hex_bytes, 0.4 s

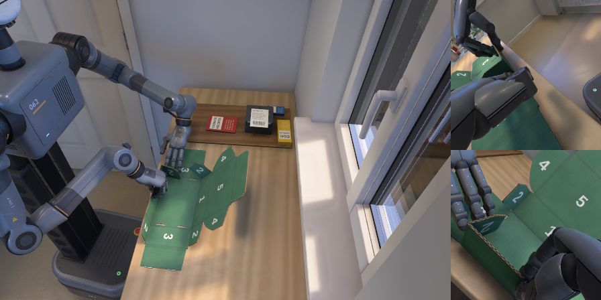R -253 1017 726, -10 99 0, 99 10 5, 0, tips 17 36 124, 24 50 125, 6 49 123, -12 45 119. L -198 1059 938, -1 100 0, 21 0 98, 41, tips 64 -91 69, 34 -145 94, 6 -152 103, -22 -144 97. Base. Camera 1896, 0 74 67, 100 0 0

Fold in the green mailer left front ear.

800800800800800800FFF8008008008008008008008008008008008007C159C8028008008008F98008008007FF7F07D98007ED7EA7FF807810800800800
